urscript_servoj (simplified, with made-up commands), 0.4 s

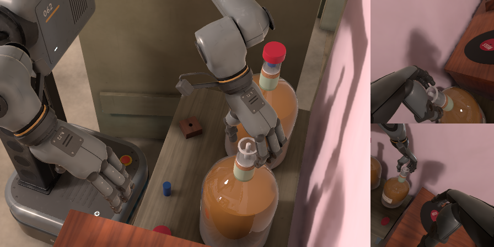R joints -4 83 48 122 90 -98 27, 431 -427 456, 0 0 -100, 100 0 0, 96, tips 17 -13 122, 29 106 124, 6 107 125, -18 107 121. L joints 105 9 -68 38 -102 68 -151, 639 -214 361, 1 0 -100, -91 41 0, 55, tips 17 -11 123, 27 -82 125, 6 -82 125, -15 -79 121. Torso joints 577. Camera 724 -774 1182, -21 56 -80, 93 36 0
right: servoj([-0.0664, 1.4487, 0.8321, 2.1349, 1.5667, -1.7149, 0.4639])
right: rq_move(0)
right: set_thumb([0.017, -0.013, 0.122])
right: set_index([0.029, 0.106, 0.124])
right: set_middle([0.006, 0.107, 0.125])
right: set_ring([-0.018, 0.107, 0.121])
left: servoj([1.8404, 0.1587, -1.1930, 0.6583, -1.7721, 1.1812, -2.6401])
left: rq_move(109)
left: set_thumb([0.017, -0.011, 0.123])
left: set_index([0.027, -0.082, 0.125])
left: set_middle([0.006, -0.082, 0.125])
left: set_ring([-0.015, -0.079, 0.121])
set_torso([0.577])

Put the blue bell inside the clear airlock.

right: servoj([-0.0673, 1.4470, 0.8334, 2.1370, 1.5663, -1.7157, 0.4644])
left: servoj([1.8685, 0.1658, -1.1802, 0.6509, -1.7585, 1.2073, -2.6495])
left: rq_move(112)
left: set_thumb([0.017, -0.012, 0.124])
left: set_ring([-0.016, -0.082, 0.121])
